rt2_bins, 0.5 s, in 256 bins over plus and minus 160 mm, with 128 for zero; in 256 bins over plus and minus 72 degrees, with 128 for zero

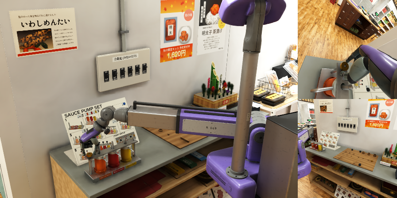R 436 691 146, 1 -2 -100, 21 98 -2, 16, tips 15 22 122, 15 72 123, 6 36 84, -9 31 77, -18 32 68. Base. Camera -859 899 925, 86 -35 -36, -38 -92 0

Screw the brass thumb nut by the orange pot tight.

0 128 128 128 129 128 187 212 128 128 128 128 128 128 128 128 129 128 128 128 128 128 130 128 128 128
